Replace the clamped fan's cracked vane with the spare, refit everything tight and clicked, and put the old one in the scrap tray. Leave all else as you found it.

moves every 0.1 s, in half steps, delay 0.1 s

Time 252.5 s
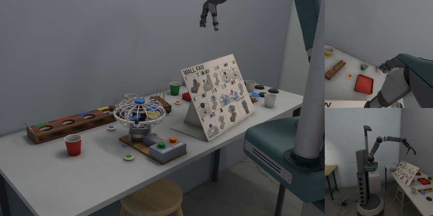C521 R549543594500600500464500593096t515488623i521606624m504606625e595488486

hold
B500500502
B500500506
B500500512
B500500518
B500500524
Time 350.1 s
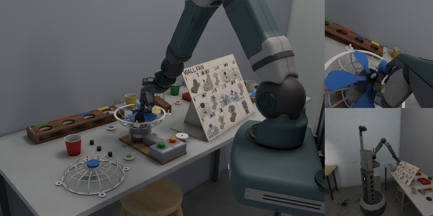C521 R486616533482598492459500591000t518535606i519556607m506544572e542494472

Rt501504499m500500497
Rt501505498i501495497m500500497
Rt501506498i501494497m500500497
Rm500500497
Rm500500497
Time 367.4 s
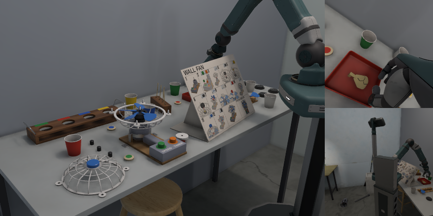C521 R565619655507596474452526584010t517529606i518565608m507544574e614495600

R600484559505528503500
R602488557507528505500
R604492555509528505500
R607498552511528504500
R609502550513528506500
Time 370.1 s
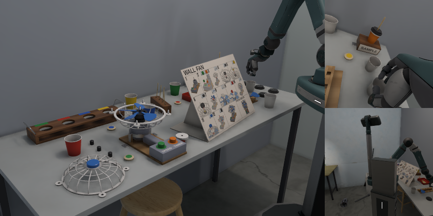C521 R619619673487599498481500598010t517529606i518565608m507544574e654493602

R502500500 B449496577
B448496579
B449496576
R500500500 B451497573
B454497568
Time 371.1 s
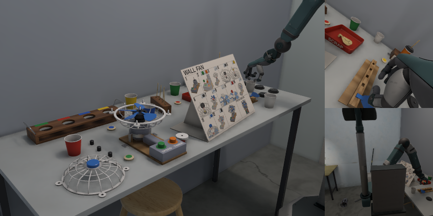C521 R617619648489599491436500577010t517529606i518565608m507544574e681493602

B490499514
R500500500
hold
hold
hold
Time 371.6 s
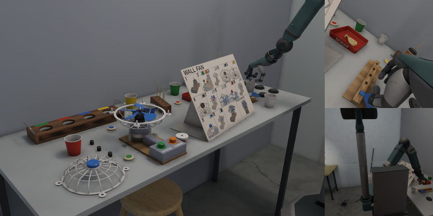C521 R617619647490599491433500574010t517529606i518565608m507544574e682493603

R502500501
hold
hold
R502514501 B500500500
R503530502
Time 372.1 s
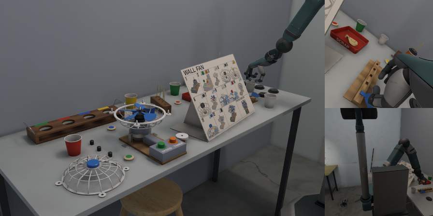C521 R617619646490599491433500574010t517529606i518565608m507544574e682494603

R504544505
R505552506500502500500
R505550506
R504538505
R503520502
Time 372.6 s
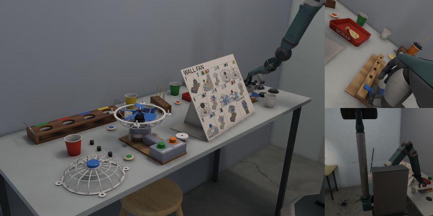C521 R618631647490599491434500575010t517529606i518565608m507544574e675501609

R503506500
hold
R500500500
R498502499
R492508494500498500500
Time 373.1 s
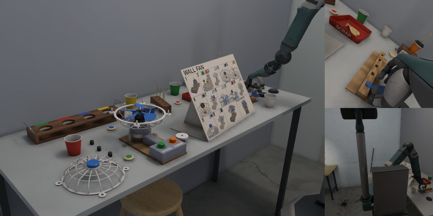C521 R619633648490599492434500575010t517529606i518565608m507544574e674502610

R486516489500496500500
R488524489500496500500
R493526492500496500500
R496518495
R497510498
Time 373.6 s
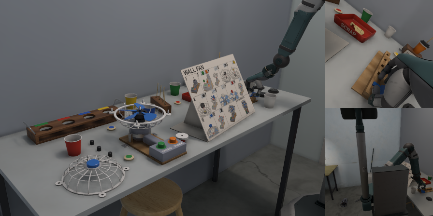C521 R616638645491599491432500573010t517529606i518565608m507544574e670505611

R500504500500500500500
hold
Rt500499500
Ri500501500
Rt500505500i500495500
Rt500504500
hold
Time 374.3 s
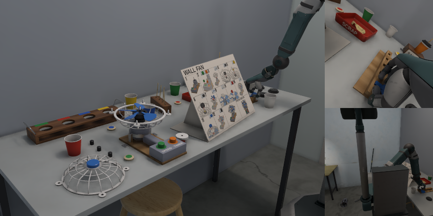C521 R616639645491599491432500573008t517530606i518563608m507544574e670506611

Rt500502500i500495500
Ri500495500
Rt500502500
Rt500503500i500496500
Rt500503500i500496500
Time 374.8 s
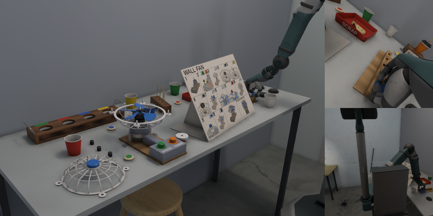C521 R616639645491599491432500573001t517534606i519556607m507544574e670506611

Rt500499500i500500501
Rt500501499i500499499m500500499
Rt501502498i501497498m500500497
hold
Rt500503499m500500497
Rt500504499i500496499m500500497
Ri500495498m500500497
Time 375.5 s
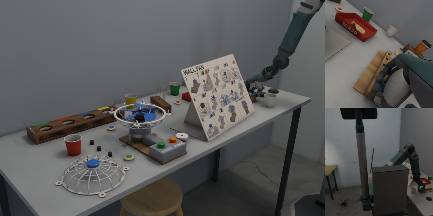C521 R616639645491599491432500573000t518535606i519555607m507544571e670506611

Rt500505498m500500497
Rt500506498i501494497m500500497
hold
Rt501506498m500500497
hold
Rm500500497
hold
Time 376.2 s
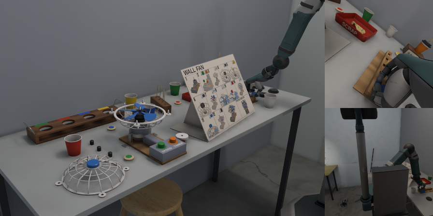C521 R616639645491599491432500573000t518535606i519555608m507544565e670506611

R500500500
R500496500
R500492500
R500484500
R500472500
R500460500
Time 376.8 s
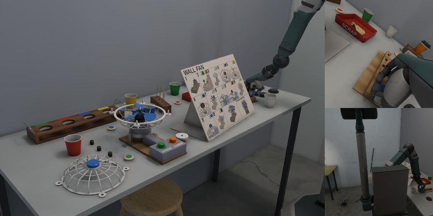C521 R616636645491599491432500573000t518535607i519555608m507544563e672503609

R499440502
R496422502
R495410504
R494406505
R491402506
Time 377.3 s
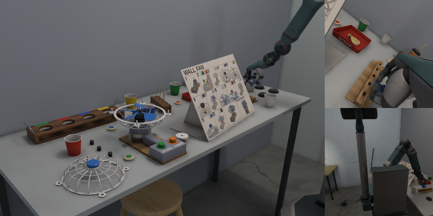C521 R615616646491599491432500573000t518535607i519555608m507544563e684492600

R490402507
R490402507
R490402507
R490402507
R491406506
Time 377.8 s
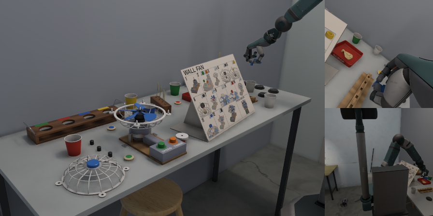C521 R613590648491599491432500573000t518535607i519555608m507544563e697484591

R491414506
R492424504
R492438504
R495456504
R499476502
